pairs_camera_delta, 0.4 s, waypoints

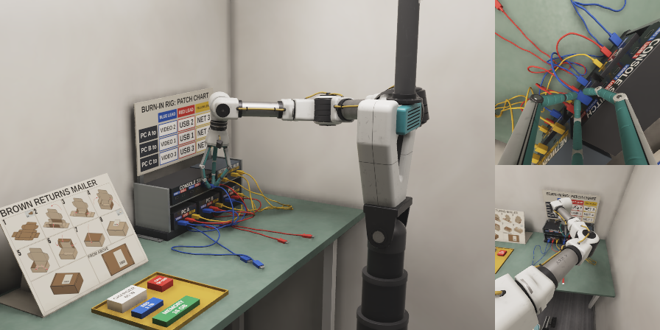R -120 68 2295, -9 95 29, -92 -19 34, 12, tips 0 -7 199, 18 9 202, -9 5 201. Base. Camera 781, 0 -97 -25

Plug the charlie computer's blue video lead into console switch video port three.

position x=-7 y=-2 z=+3 rotation rx=+0.4 ry=-0.1 rz=+1.1 grip=-12 thumb thumb_x=+0 thumb_y=+19 thumb_z=-8 index index_x=-17 index_y=-5 index_z=-6 middle middle_x=+10 middle_y=-4 middle_z=-6 | base forward=+0 left=+0 turn_left=+0.0
